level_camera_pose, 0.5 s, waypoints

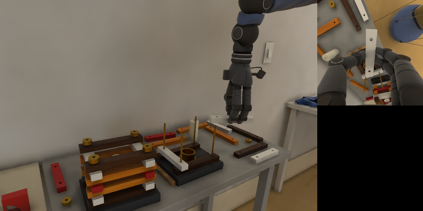R 257 256 704, -1 100 0, 5 0 -100, 20, tips 0 -22 176, 15 21 178, -15 21 178. Base. Camera 456, 1 31 95, 100 -2 0
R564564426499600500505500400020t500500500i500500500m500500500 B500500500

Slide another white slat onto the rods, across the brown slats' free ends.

R555564434500600501438500421005t500520492i500483494m500485495
